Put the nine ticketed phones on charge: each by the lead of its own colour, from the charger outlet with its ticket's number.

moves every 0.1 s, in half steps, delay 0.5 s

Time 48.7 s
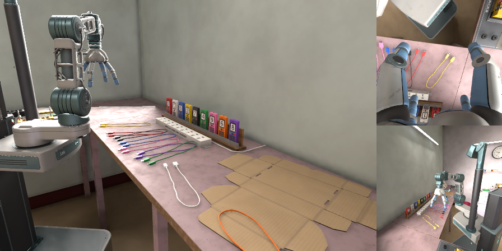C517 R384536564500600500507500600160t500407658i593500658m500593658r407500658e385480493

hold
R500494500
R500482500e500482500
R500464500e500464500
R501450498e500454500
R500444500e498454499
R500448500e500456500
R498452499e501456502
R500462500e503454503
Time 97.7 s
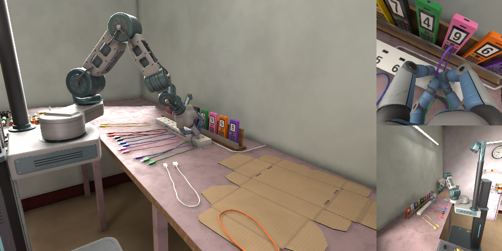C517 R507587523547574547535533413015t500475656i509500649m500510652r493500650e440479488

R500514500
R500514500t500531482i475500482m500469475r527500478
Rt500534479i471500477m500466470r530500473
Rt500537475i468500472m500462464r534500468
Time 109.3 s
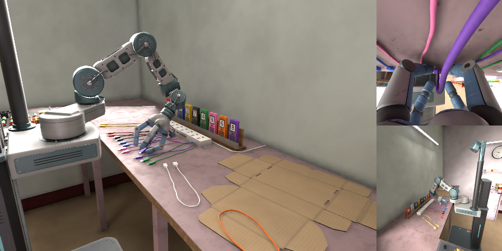C517 R450592487447564445520446418040t500471656i528500657m500530657r470500657e449492520

R500460500524500476500
R499470502518500482500
R500482500512500489500i502500501
hold
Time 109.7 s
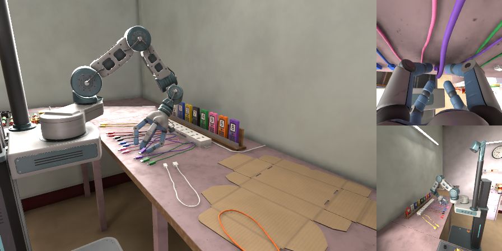C517 R450590487453573450516451414036t500470657i527500656m500525655r476500656e442485516

R502498501
hold
hold
R498510499t500504500i495500500m500495500r504500500
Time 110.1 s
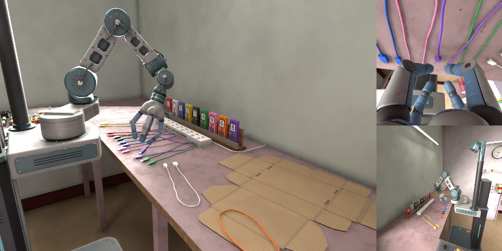C517 R450583487467587464509465407041t500470657i529500657m500530657r471500657e427472507

R496522499502502499500
R494532498503502497500t500504500
R495536496503502497500t500504499i493500498m500493498r506500498
R496532499t500513494i480500490m500480490r520500491
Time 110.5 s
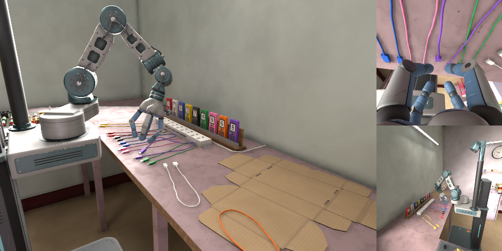C517 R450582488468588466509467406041t500469657i530500658m500530657r470500657e425471506

R498526499t500504498i492500497m500493497r507500497
R498522499t500497502i505500502m500505502r496500502
R500518500t500493504
R500512500
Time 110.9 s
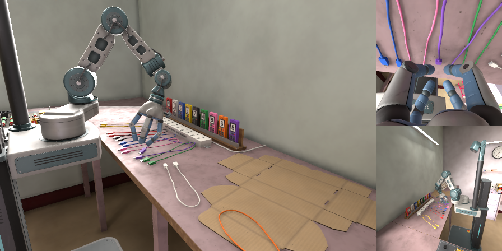C517 R450586488469589467508468406034t500473657i526500658m500526657r473500657e426472506

R500508500
hold
hold
Rt500504500i496500500m500496500r504500500
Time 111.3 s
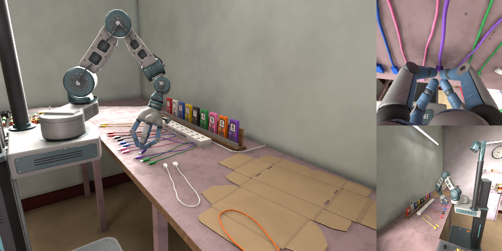C517 R449592487469589468507468405018t500479655i516500654m500516653r483500653e430474506

hold
Rt500504500i496500500m500496500
Rt500499500i501500500m500496500r504500500
Rt500502499i497500499m500498499r502500499
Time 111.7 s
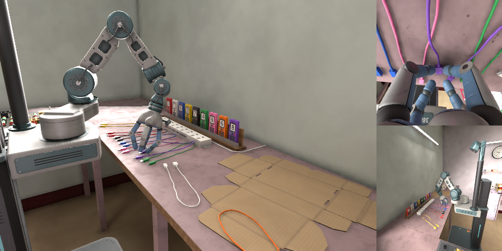C517 R449593487469589468507468405030t500475657i525500657m500525657r475500657e431475506

Rt500506497i490500495m500492496r508500496
Rt500511495i483500492m500486493r514500493
Rt500512494i482500491m500485492r514500492
Rt500510495
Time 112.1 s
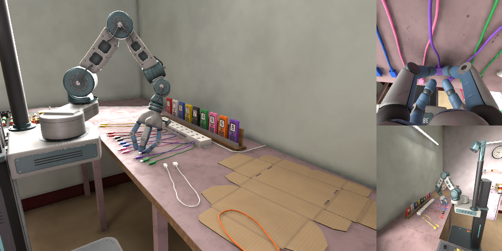C517 R449594487469590468507468405024t500478658i522500658m500521657r479500657e431475506

Rm500494497r506500497
hold
hold
Rt500506497i489500495m500496498r504500498
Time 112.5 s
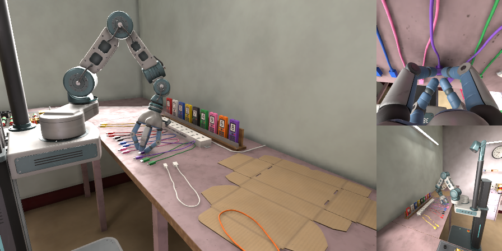C517 R449594487469590468507468405010t500482655i517500655m500512653r488500653e431475506

Rt500500499i497500498m500504501r496500501
Rt500494502i506500502m500512504r488500504
Rt500492503i509500503m500515505r485500505
Rt500491503i511500503
Rt500492502i511500503
hold
Ri505500501
R500500500
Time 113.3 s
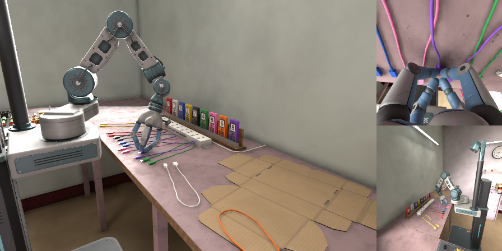C517 R449594487469590468507468405013t500482655i517500655m500514654r486500653e431475506

R499496498
R497488497
R495480494t500499501i500500501
R493480494t500502500i498500500
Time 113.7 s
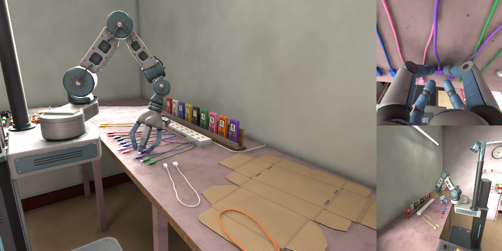C517 R449593487469590468507468405032t500474657i526500657m500525657r475500657e431475506

R495484494i497500499
R497490497
Rt500501499
Ri499500500
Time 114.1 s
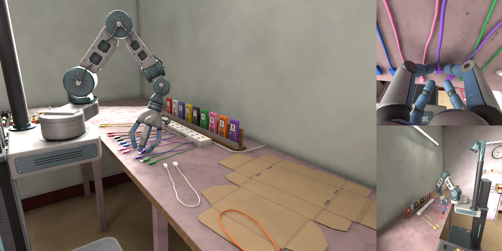C517 R449592487469590468507468405035t500471658i529500658m500526658r474500657e430474506

hold
hold
R504502501497500503500
R505506506493498508500
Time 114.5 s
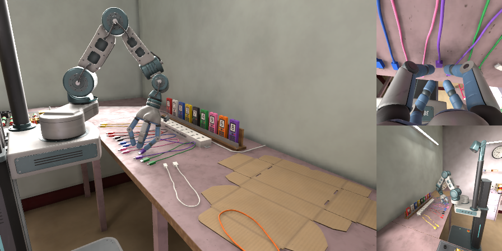C517 R448589486469590468507468405033t500473658i527500657m500526658r474500657e427472505

R508512509488498511500
R506518508489498509500
R505520506494498507500
R502520501497500503500
R500514500
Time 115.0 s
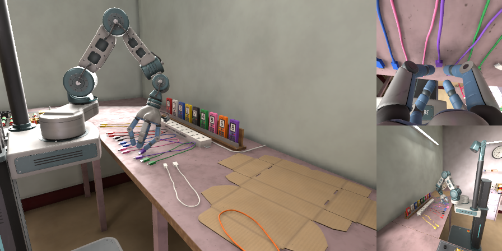C517 R448589486468588466508467406033t500474657i526500657m500526658r474500657e428473506

R500510500
Rt500499501
Ri503500501
Rt500497502
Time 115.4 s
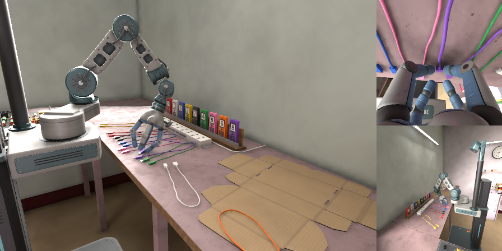C517 R449593487463584460511462408033t500474657i526500657m500526658r474500657e434478510

Ri504500502
Rm500495500r505500500
Ri503500501
Rt500497501m500495500
Rm500495500r505500500
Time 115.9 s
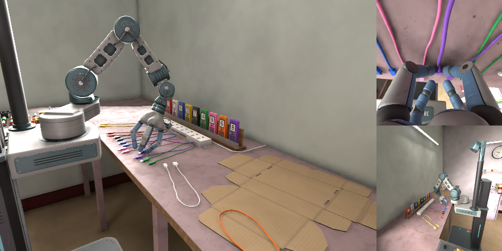C517 R449594487462584460511462408030t500476656i523500656m500526658r474500657e436479510

Rt500501500i496500499m500494498r505500498
Rt500506498i490500496m500489494r511500494
Rt500510496i484500493m500485491r515500491
hold
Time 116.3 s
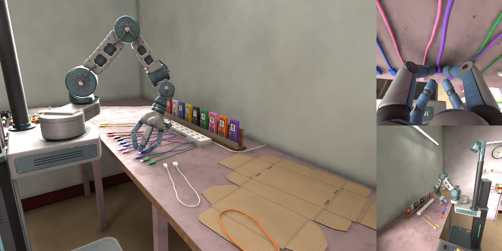C517 R449594487462584461511462408026t500476656i523500656m500522658r478500657e436479510

Ri486500494r508500496
hold
Rm500494497
Rt500511495i482500491m500489494r511500494
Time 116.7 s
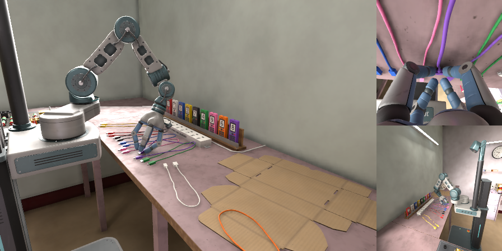C517 R449594487463584461511462408016t500478655i521500655m500514655r486500654e436479510

Rt500521489i468500479m500476483r524500483
Rt500527483i460500469m500468473r532500473
R501492498503500497500t500527483i460500469
R500480500506500493500m500469473
R502464501509500490500t500522487i466500476m500475480r525500480
R507454504515502486500t500517491i472500483m500481487r519500487
R519454512520504481500t500511495i480500489m500488493r512500493
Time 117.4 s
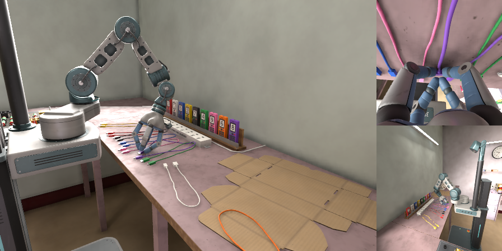C517 R449594487463584460511462408009t500480655i519500655m500509652r491500652e436479510

R532460518524504476500
R542468525526506475500t500510496i482500491m500490494r510500494
R548470529527508473500t500511495i482500490
R548472529527508473500t500513494i479500489m500487492r513500492
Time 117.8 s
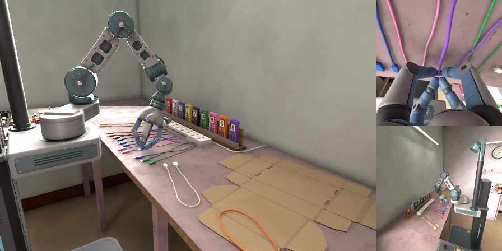C517 R450589488468588465509466406009t500480655i519500655m500508652r491500651e431475508

R548472529527506473500t500516491i475500485m500483488r517500488
R547476531527508473500t500519489i470500481m500479484r521500484
R547480531526508470500t500522487i467500477m500475480r525500481
R547488531526508470500t500524485i463500472m500472476r528500477
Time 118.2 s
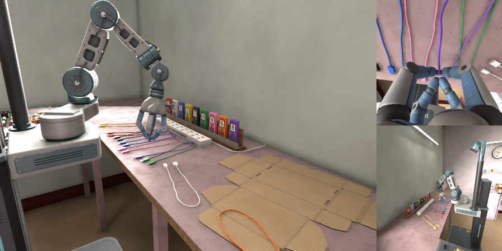C517 R457581493483597483501483402011t500479656i520500656m500509652r490500652e419467502

R549498531526506470500t500527483i460500468m500469473r531500473
R551508532526506470500
R549514531524508470500e514510489
R549516531524508470500e518514489
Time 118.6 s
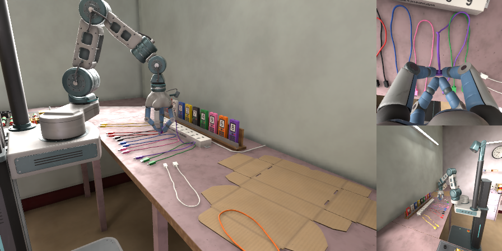C517 R468576500503600502493502400009t500480655i519500655m500508652r491500652e412464498

R547516533524508468500
R547516531522506469500
R543514530519506470500
R533512522515506477500
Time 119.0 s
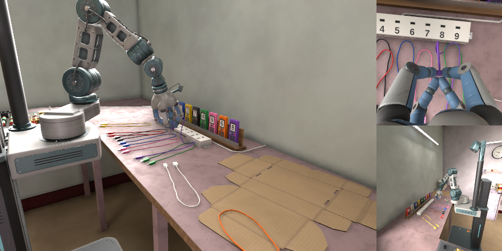C517 R479576507525595519491522403008t500480655i519500655m500508651r491500651e411464495

R521508515510504486500
R510506507504500493500
R503504503501500496500t500522487i465499475m500475480r525500480
Rt500517491i472499482m500481486r519500486
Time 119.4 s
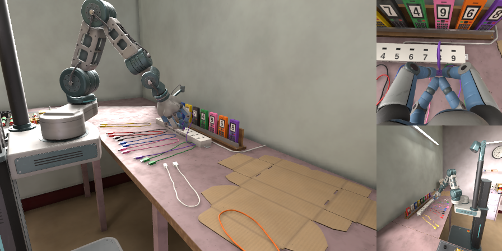C517 R490578514546583532493539408008t500480655i519500655m500508651r491500651e416467493

R500500500t500511495i480499489m500488493r512500493
R502502501i480499489m500489493r511500493
R510506507t500513494i479499488m500487492r513500492
R521512515500502500500i478499487m500486491
